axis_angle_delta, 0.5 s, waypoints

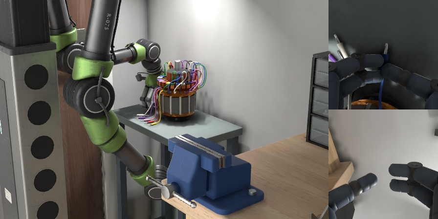R 391 -283 -2, 100 7 0, -7 100 1, 14, tips 0 -16 130, 12 15 131, -12 15 131. L 494 278 10, -21 -8 -97, 92 31 -22, 0, tips 0 7 129, 12 -8 131, -12 -6 131. Base. Camera -619 -1354 672, 55 77 -32, 81 -59 -1

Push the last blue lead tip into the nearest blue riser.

right position: 0.0 0.0 0.0; thumb: 0.0 0.0 0.0; index: 0.0 0.0 0.0; middle: 0.0 0.0 0.0
left position: 0.0 0.0 0.6; thumb: 0.0 -1.0 -0.7; index: 0.0 1.0 -0.6; middle: 0.0 0.8 -0.5
base: 0.0 0.0 0.0
